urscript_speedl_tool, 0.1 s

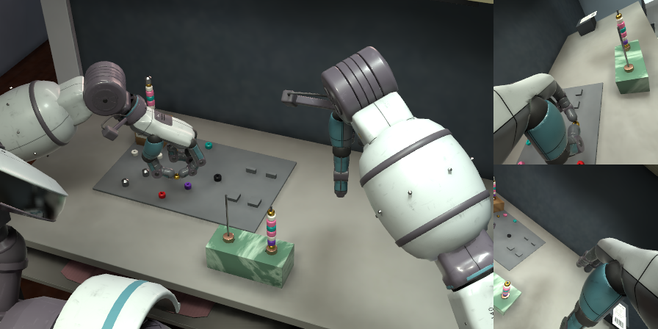R 151 765 991, 0 100 0, 26 0 96, 119, tips 21 -14 152, 30 130 154, 6 130 155. L -172 974 1219, 2 100 1, -99 2 -16, 0, tips 24 -44 133, 27 -71 135, 9 -55 81. Base. Camera 1071, -2 61 79, 100 3 0

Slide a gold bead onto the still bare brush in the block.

speedl(in_tool([0.000, 0.000, 0.000, 0.00, 0.00, 0.00]), a=5) # right
rq_move(0) # right
set_thumb([0.000, 0.000, 0.000]) # right
set_index([0.000, 0.000, 0.000]) # right
set_middle([0.000, 0.000, 0.000]) # right
speedl(in_tool([0.182, -0.083, -0.096, 0.02, 0.00, -0.56]), a=5) # left
rq_move(254) # left
set_thumb([0.000, 0.000, 0.000]) # left
set_index([0.000, 0.000, 0.000]) # left
set_middle([0.000, 0.000, 0.000]) # left
set_base([0.000, 0.000, 0.00])
